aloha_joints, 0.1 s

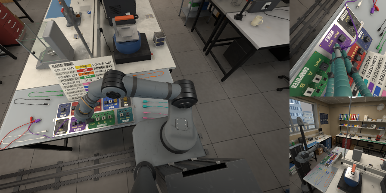R joints 18 -98 68 74 36 8 -134, 293 557 927, 2 54 -84, 7 84 54, 21. Torso joints 883. Base. Camera 2 156 1698, 46 -8 -89, -17 -98 0
[0.310, -1.707, 1.187, 1.287, 0.629, 0.143, -2.342, 0.17, 0.883, 0.000, 0.000, 0.000]

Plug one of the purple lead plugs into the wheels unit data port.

[0.313, -1.707, 1.198, 1.274, 0.630, 0.148, -2.346, 0.09, 0.883, 0.000, 0.000, 0.000]
